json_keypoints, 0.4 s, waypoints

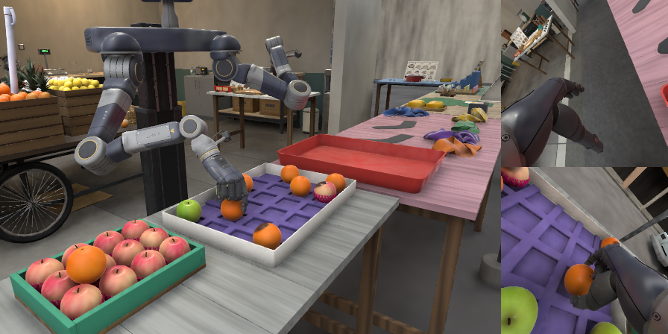R 527 -127 850, 6 -1 -100, 98 18 6, 41, tips 15 10 125, 15 88 126, 6 44 73, -10 40 64, -22 39 58. L 43 578 1069, 0 0 -100, 50 -87 1, 96, tips 15 12 123, 21 -106 124, 4 -106 125, -13 -107 122, -28 -104 102. Base. Camera 1243 -681 1257, -72 62 -31, 66 75 -1
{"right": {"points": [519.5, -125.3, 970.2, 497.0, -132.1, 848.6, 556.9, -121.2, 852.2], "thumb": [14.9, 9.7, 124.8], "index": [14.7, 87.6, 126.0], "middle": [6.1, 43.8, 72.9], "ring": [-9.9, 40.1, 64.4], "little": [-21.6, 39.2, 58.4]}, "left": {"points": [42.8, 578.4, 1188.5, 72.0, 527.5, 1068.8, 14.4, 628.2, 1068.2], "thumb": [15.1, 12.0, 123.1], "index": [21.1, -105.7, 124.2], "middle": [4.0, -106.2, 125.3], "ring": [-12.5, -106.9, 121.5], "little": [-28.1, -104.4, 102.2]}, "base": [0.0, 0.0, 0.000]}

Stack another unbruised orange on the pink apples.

{"right": {"points": [523.9, -141.3, 997.9, 509.7, -146.5, 877.0, 552.2, -139.4, 879.4], "thumb": [16.2, 28.9, 122.6], "index": [16.9, 67.6, 124.3], "middle": [6.1, 43.8, 67.3], "ring": [-9.9, 40.1, 60.0], "little": [-20.8, 40.3, 54.1]}, "left": {"points": [42.7, 578.3, 1188.6, 71.9, 527.4, 1068.9, 14.3, 628.1, 1068.3]}, "base": [-0.2, -0.1, 0.000]}
